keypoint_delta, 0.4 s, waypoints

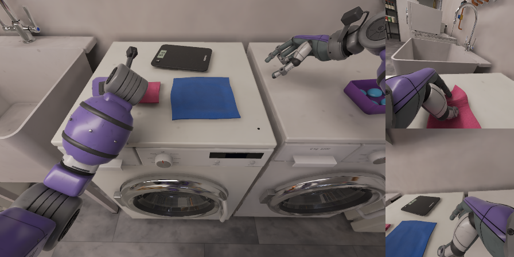R 231 284 466, -69 72 1, 3 2 100, 43, tips 15 7 124, 15 87 125, 6 44 74, -10 41 66. L -241 368 467, 2 72 70, 100 0 -4, 14, tips 17 -27 125, 15 -69 126, 6 -44 75, -10 -40 66. Camera 386, 0 77 63, 100 0 0

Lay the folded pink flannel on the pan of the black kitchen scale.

R500500501500500495500501503t500500500i500501500m500500500r500500500 L506503500487502500515502499t498492499i500512499m500501499r500500500
